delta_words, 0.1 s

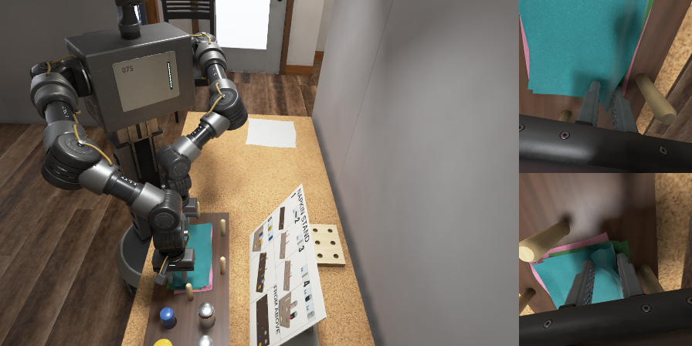R -189 881 528, 0 100 0, -100 0 -7, 30. L -211 882 729, 0 100 0, -100 0 -7, 16. Base. Camera 934, 4 65 76, 100 -6 0

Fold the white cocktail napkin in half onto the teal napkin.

R left 1 tipaway 0 close 5 L left 1 up 1 B500500500
